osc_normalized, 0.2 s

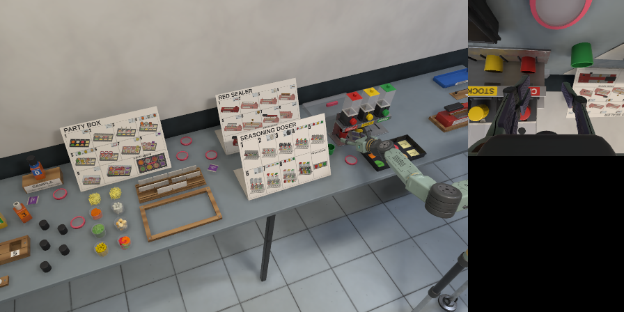R 768 302 874, 88 6 -46, -7 100 -1, 58. Base. Camera -238 1299 2107, 64 -25 -72, -36 -93 0

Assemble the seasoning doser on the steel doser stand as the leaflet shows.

[-0.013, 0.246, 0.054, 0.003, -0.015, 0.145, 0.03, 0.000, 0.000, 0.000]
